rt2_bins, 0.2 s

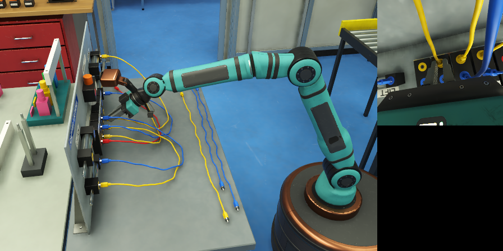R 1055 132 952, 79 22 -57, -27 96 0, 14. Camera 617 1256 1803, 9 -79 -61, -99 -11 0

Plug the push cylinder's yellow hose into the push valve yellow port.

0 134 130 128 130 125 127 255
